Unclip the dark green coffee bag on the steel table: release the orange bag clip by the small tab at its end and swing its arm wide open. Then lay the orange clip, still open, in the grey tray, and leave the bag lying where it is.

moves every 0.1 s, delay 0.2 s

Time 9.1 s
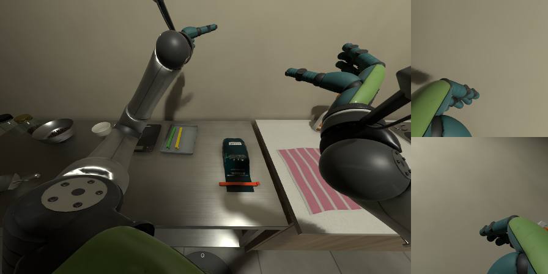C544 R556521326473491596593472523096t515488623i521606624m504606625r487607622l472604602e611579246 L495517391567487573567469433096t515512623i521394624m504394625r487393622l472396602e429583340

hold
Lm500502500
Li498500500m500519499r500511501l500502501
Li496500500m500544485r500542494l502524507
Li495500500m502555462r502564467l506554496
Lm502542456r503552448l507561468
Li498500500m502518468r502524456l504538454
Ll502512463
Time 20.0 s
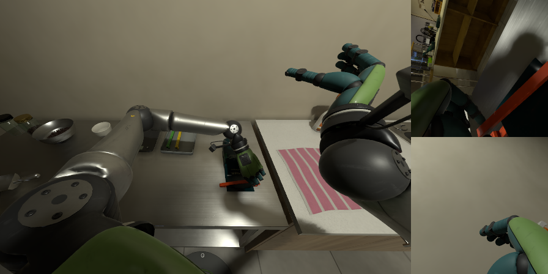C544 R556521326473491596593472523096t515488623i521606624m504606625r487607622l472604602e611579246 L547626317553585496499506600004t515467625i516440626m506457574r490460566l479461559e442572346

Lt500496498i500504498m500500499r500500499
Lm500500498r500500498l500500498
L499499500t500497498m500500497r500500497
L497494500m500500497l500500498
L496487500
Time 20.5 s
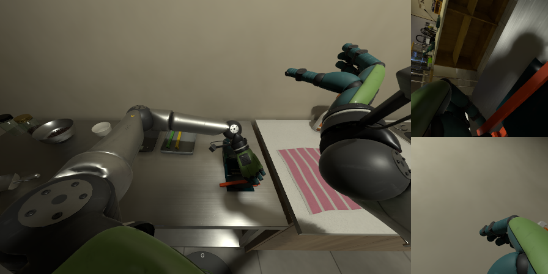C544 R556521326473491596593472524096t515488623i521606624m504606625r487607622l472604602e611579246 L547626317553585496499506600002t515466624i516441625m506456573r490460565l478460558e442572346

L494483500m500500498r500499498l501500499
L491481500
L489480500
L488481500
L486482500500500499500
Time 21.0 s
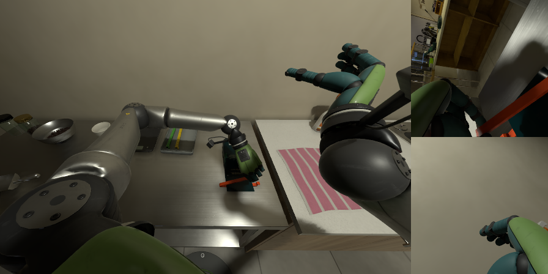C544 R556521326473491596593472524096t515488623i521606624m504606625r487607622l472604602e611579246 L544618317553585496499505600002t515466624i516442625m506456570r490459562l479460556e437569346

L485483499500501498500e482490497
L485486500500500496500
L486489500500500494500
L488492500500500494500
L491494500500500496500
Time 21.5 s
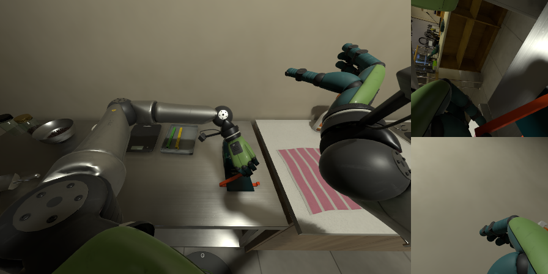C544 R556521326473491596593472524096t515488623i521606624m504606625r487607622l472604602e611579246 L536609317557582496499505600002t515466624i516442625m506456570r490459562l479460556e426565344

L495497500500500498500
hold
hold
L500499490t501494499i501505499
L500498480t501490497i501509497m500500498r500499499l500499498
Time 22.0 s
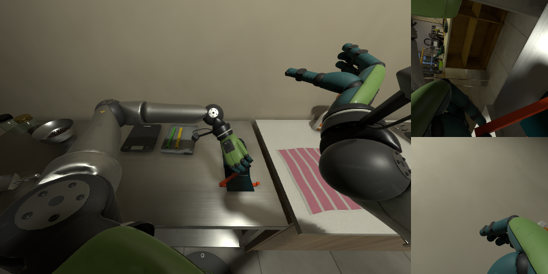C544 R556521326473491596593472524096t515488623i521606624m504606625r487607622l472604602e611579246 L533607317561579496499505600002t515466624i516442625m506456570r490459562l479460556e422565343

L500497477t501488497i502511497m500500497r500500497
L500494477i502511496m500500497l500499498
L497482484m500500497r500499497l500499498
L493468494m500500497l500499498e493485499
L486459508499495500500m500500497r500499498l500499498e481480494
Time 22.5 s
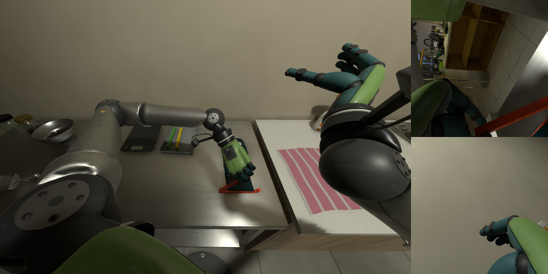C544 R556521326473491596593472524096t515488623i521606624m504606625r487607622l472604602e611579246 L533604306561579496499505600001t515465624i516442625m506456567r490459559l479459554e422564343

L480458520499488500500
L475463529500483500500m500499498r499499498l500500499
L473468535500480500500
L471474538500479500500
L469479540500477500500
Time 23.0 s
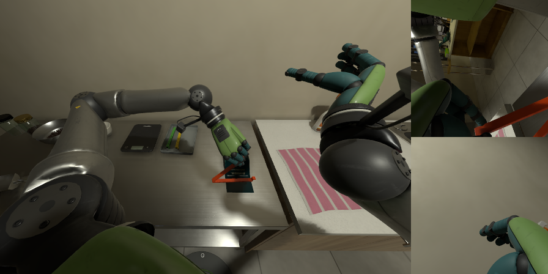C544 R556521326473491596593472524096t515488623i521606624m504606625r487607622l472604602e611579246 L523583316561579509479505598001t515465624i516442625m507455563r490457556l478458551e406555335

L469485541500476500500
L470489540500475500500
L471491540500475500500
L470494540500475500500
L470498541500475501500
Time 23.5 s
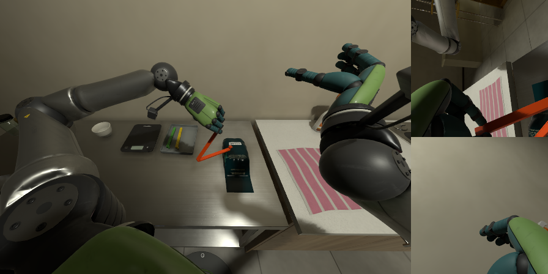C544 R556521326473491596593472524096t515488623i521606624m504606625r487607622l472604602e611579246 L506574339551579534438506579001t515465624i516442625m507455563r490457556l478458551e388552320

L470500540501475501500
L469503542501475500500
L469508542500476500500e490502486
L469514542500478501500
L470517541501480500500
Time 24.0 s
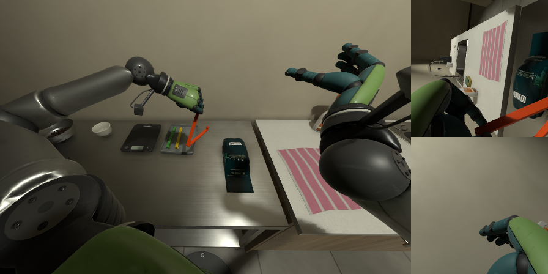C544 R556521326473491596593472524096t515488623i521606624m504606625r487607622l472604602e611579246 L489574363530579554409506542001t515465624i516442625m507455562r490457556l478458551e380552309

L475523533501484500500
L481527525500488501500
L488528516500493501500t502489497i501510497
L493525509501496500500
L496520505
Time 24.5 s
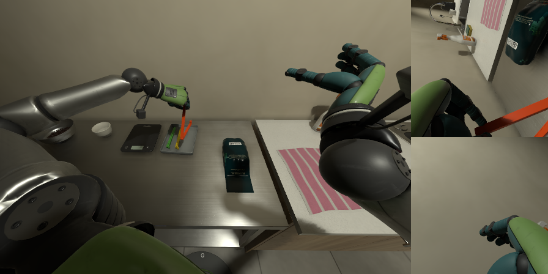C544 R556521326473491596593472524096t515488623i521606624m504606625r487607622l472604602e611579246 L475585381512579560401505512001t515465624i516442625m507455562r490457556l478458551e378551306

L499514502
L500508500
hold
hold
hold
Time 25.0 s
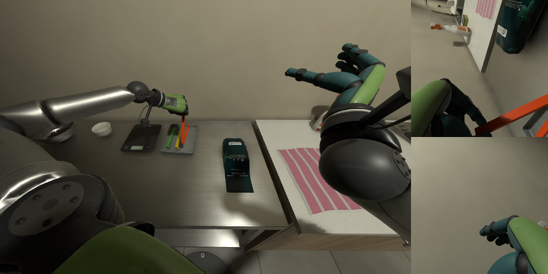C544 R556521326473491596593472524096t515488623i521606624m504606625r487607622l472604602e611579246 L473594383511579561401505510001t515465624i516442626m507455562r490457556l478458551e378551306

L503506501
L505512501501501500500
L504518501502501500500
L502520501502501500500
L501519500
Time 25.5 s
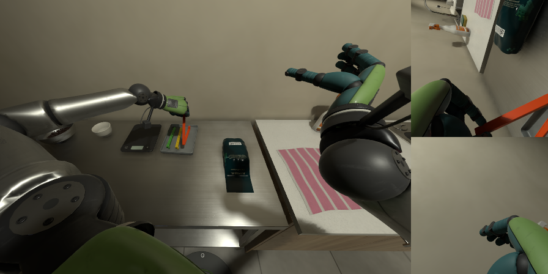C545 R556521326473491596593472523096t515488623i521606624m504606625r487607622l472604602e611579246 L475597383511578562401505511001t515465624i516442626m507455562r490457556l478458551e379551307

L501515500
L500511500
L500507500
hold
L500501500
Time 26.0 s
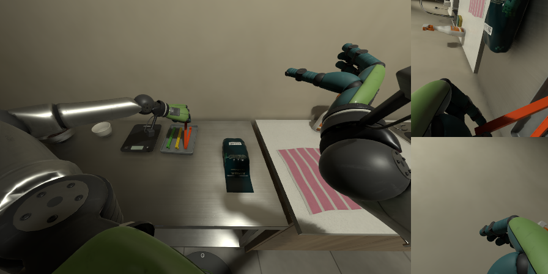C544 R556521326473491596593472523096t515488623i521606624m504606625r487607622l472604602e611579246 L475605384511577562401505512001t515465624i516442626m507455562r490457556l478458551e380552308

hold
hold
Lt501492497i502509497
Lt500497499i500503499
Lt500501500i500499500
Lt500501500
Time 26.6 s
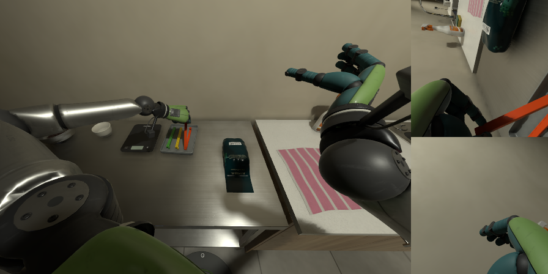C544 R556521326473491596593472524096t515488623i521606624m504606625r487607622l472604602e611579246 L475606384512577562401505512001t515465624i516442626m507455562r490457556l478458551e380552308

Lt500502500i500498500
Lt500502500i499498500
Lt500505500i499494500m500500502r500501501l500501501
Lr500501502l500500503
Lm500501507r500502506l501502505
Lm500501504r500501504l501501503
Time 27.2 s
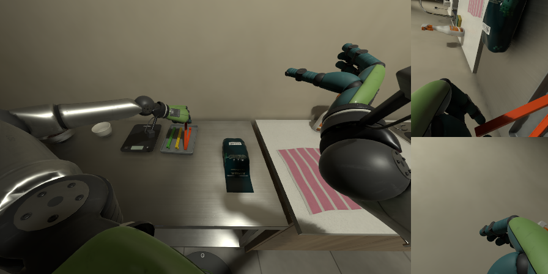C544 R556521326473491596593472524096t515488623i521606624m504606625r487607622l472604602e611579246 L475606384512577562401505512010t515471624i515435626m507455564r490458557l478459552e380552308

L500499500t500502500i500499500m500501507r501503504l501502504
L501493502t500507500i500494500m500500505r501502503
L501486505t500510500i500491500m499500505r500501503l501501503
L501479506t500508500
L501472506m500500502r500499501
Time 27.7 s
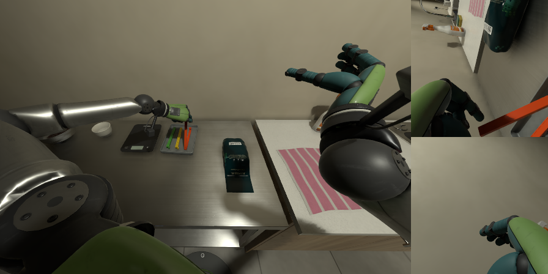C544 R556521326473491596593472523096t515488623i521606624m504606625r487607622l472604602e611579246 L475604384512577562401505512017t515476624i515431626m507456572r491461563l479461558e380552308

L501468505m500500501r500499501l500500501
L501467504r500499501
L500469503r500499501
L500475501r500500501
L500479501
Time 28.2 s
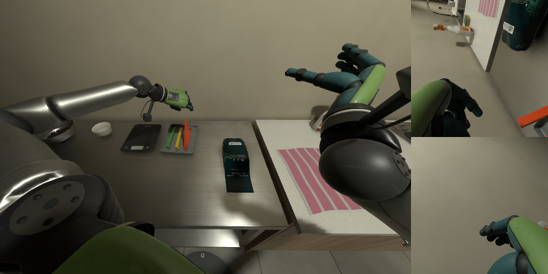C544 R556521326473491596593472523096t515488623i521606624m504606625r487607622l472604602e611579246 L476587387511577562401505512026t515482624i515425626m506456574r490460565l479461559e380551309

L500485500
L500492500
hold
hold
hold
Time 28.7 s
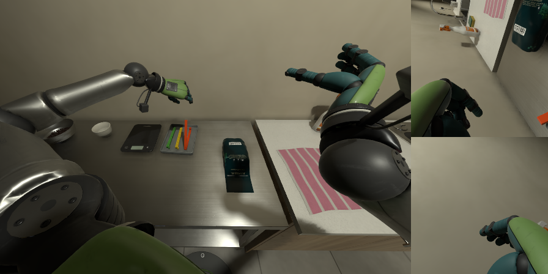C544 R556521326473491596593472524096t515488623i521606624m504606625r487607622l472604602e611579246 L476580387511577562401505512026t515482624i515425626m506456574r490460566l479461560e381551310

hold
hold
hold
hold
hold
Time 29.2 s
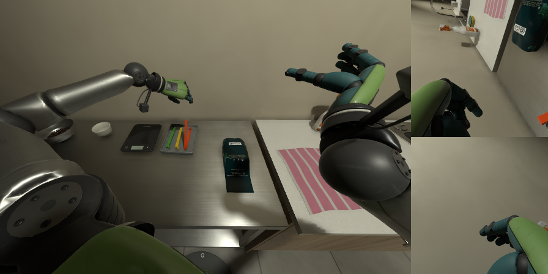C544 R556521326473491596593472524096t515488623i521606624m504606625r487607622l472604602e611579246 L476580387511577563401505512026t515482624i515425626m506456574r490460566l479461560e381551310

hold
hold
hold
hold
hold
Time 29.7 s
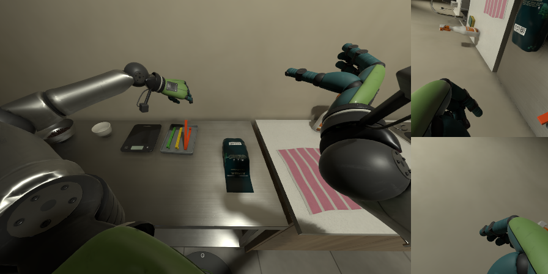C544 R556521326473491596593472524096t515488623i521606624m504606625r487607622l472604602e611579246 L476580387511577563401505512026t515482624i515425626m506456574r490460566l479461560e381551310

done
